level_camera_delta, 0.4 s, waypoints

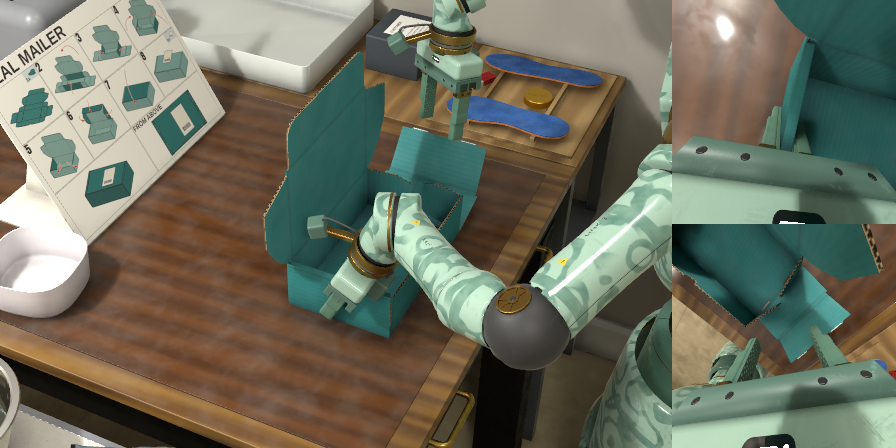R 153 943 1414, -7 99 -13, -48 8 87, 70. L -15 1079 1146, -42 89 20, 44 0 90, 10. Base. Camera 1101, -1 63 78, 100 1 0

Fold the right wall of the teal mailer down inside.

R520507564501564490485 L498507499501499503497
